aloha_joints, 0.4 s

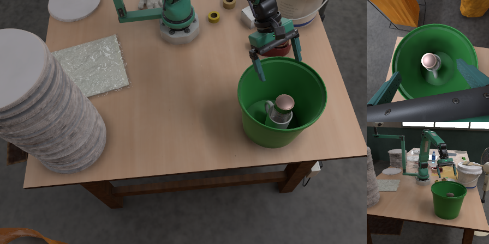R joints -31 10 94 43 -172, 469 279 310, 47 28 -84, 40 -91 -8, 110. Camera 1012 26 1082, -46 -4 -89, 7 99 -8
[-0.537, 0.182, 1.636, 0.748, -2.993, 1.00]

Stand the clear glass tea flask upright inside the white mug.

done
